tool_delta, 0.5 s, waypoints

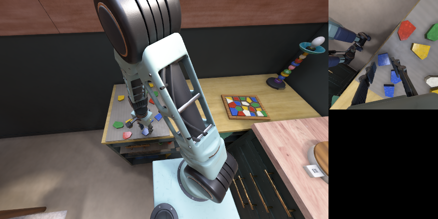R -114 663 324, 0 100 0, -87 0 49, 52. Base. Head -6 54. Camera 1541, 0 81 58, 100 0 0

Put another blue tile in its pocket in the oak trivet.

R500500517500500500505 B500500500 E500499
